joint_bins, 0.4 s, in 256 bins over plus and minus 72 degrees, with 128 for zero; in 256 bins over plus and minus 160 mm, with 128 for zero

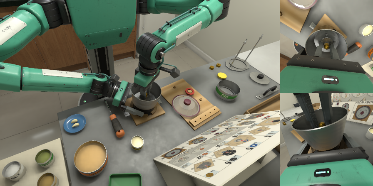R joints 91 38 -120 123 -25 -38 -68, 559 0 38, 63 73 -26, 76 -65 -1, 110. L joints 104 18 -101 96 102 -82 -73, 559 3 92, 0 0 -100, 51 -86 0, 26. Torso joints 541. Base. Camera 906 -230 550, -58 35 -74, 46 89 6

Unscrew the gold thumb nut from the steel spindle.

128 128 128 128 128 128 128 254 133 127 123 128 132 132 206 60 127 128 128 128
